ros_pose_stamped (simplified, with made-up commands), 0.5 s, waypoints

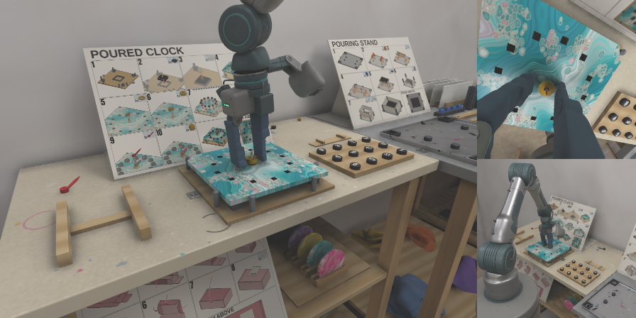R 581 18 41, -4 -11 -99, -29 -95 12, 39. Base. Camera 253 497 280, 57 -72 -39, -79 -62 -2
pose: {position: {x: 0.5813, y: 0.0176, z: 0.0413}, orientation: {x: 0.987, y: -0.146, z: -0.011, w: 0.059}}
gripper: {position: 0.0388}
base: {forward: 0.0000, left: 0.0000, turn_left: 0.000}

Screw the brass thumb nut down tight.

pose: {position: {x: 0.5862, y: 0.0218, z: 0.0396}, orientation: {x: 0.998, y: -0.005, z: -0.003, w: 0.060}}
gripper: {position: 0.0000}
base: {forward: -0.0001, left: -0.0002, turn_left: 0.000}
